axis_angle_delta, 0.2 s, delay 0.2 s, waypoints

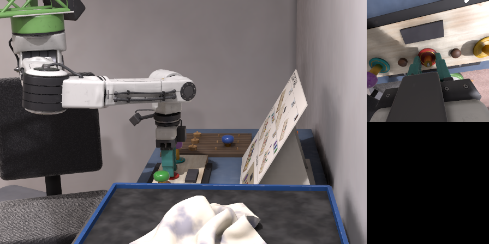R 547 -309 42, 0 0 -100, -62 -78 0, 36. Base. Camera -185 -1632 572, 49 83 -26, 86 -51 -3

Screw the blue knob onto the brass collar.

position: 0.2 0.0 4.3; rotation: 0.02 -0.99 0.15 0.3
base: 0.0 0.0 0.1
